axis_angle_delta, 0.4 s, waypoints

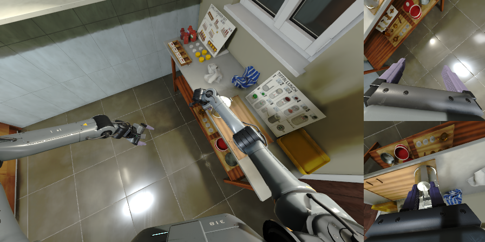R 612 -270 175, 9 -49 -87, 98 18 0, 29. L 443 170 228, 4 -40 -91, -77 57 -28, 94. Base. Camera 216 -9 952, 37 -6 -93, -15 -99 0

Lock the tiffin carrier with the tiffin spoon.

right position: 0.5 -2.9 0.0; gripper: 0.0
left position: 0.0 0.0 0.0
base: 0.0 0.0 0.0
